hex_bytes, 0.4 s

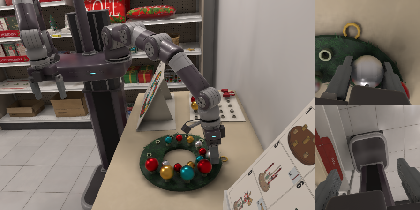R -458 355 831, 0 100 0, -100 0 9, 94. L 157 563 653, 9 99 -10, -4 -10 -99, 48. Base. Camera 616, -4 46 89, 100 8 0

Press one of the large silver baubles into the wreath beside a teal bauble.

8008008008008008000007FC7FD8027FF7F3802559800800800
